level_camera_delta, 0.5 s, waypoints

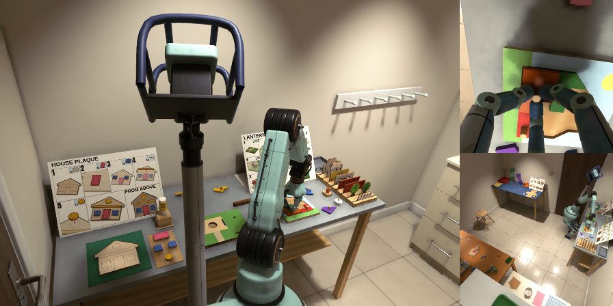R 337 851 1085, 2 100 2, -5 -1 100, 9, tips 0 -13 147, 11 6 147, -11 6 147. Base. Camera 893, 3 47 88, 100 -6 0

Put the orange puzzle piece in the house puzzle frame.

R501507499500499500491t500502499i497499498m502499499 B500500500
